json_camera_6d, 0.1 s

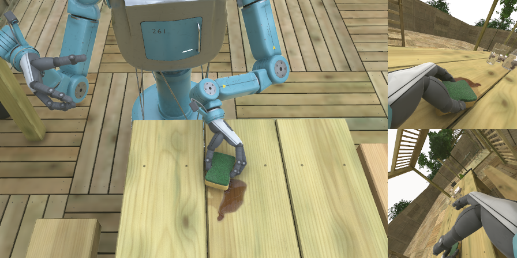R -260 -109 724, 100 6 -6, -8 87 -48, 96, tips 15 -12 123, 21 106 124, 4 106 125. L 75 111 910, -26 97 -2, -95 -25 19, 52, tips 16 -13 125, 21 -79 125, 4 -80 125. Camera 1559, 0 -60 -80
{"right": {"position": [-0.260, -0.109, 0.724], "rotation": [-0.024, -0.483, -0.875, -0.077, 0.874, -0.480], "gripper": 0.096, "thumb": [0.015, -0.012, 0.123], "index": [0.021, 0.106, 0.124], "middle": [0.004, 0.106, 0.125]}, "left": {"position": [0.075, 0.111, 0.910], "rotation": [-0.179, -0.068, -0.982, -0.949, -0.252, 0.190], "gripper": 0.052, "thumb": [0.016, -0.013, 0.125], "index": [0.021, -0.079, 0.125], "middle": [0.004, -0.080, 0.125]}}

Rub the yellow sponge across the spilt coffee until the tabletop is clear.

{"right": {"position": [-0.259, -0.109, 0.724], "rotation": [-0.024, -0.483, -0.876, -0.077, 0.874, -0.480], "gripper": 0.096, "thumb": [0.015, -0.012, 0.123], "index": [0.021, 0.106, 0.124], "middle": [0.004, 0.106, 0.125]}, "left": {"position": [0.095, 0.121, 0.904], "rotation": [-0.179, -0.065, -0.982, -0.950, -0.249, 0.190], "gripper": 0.036, "thumb": [0.015, -0.017, 0.125], "index": [0.021, -0.078, 0.125], "middle": [0.004, -0.079, 0.125]}}
